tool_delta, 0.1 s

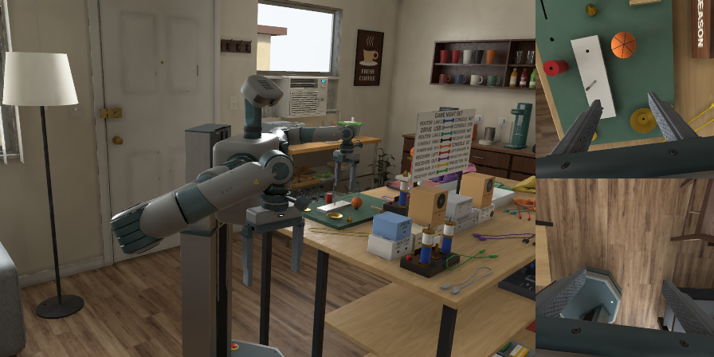R 26 478 983, 0 100 0, -82 0 -57, 128. L 393 554 2124, 0 100 -1, 66 -1 -75, 78. Base. Camera 712, 1 24 97, 100 -3 0

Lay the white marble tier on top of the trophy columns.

R500500500500500500500 L521433508501500496500 B500500500
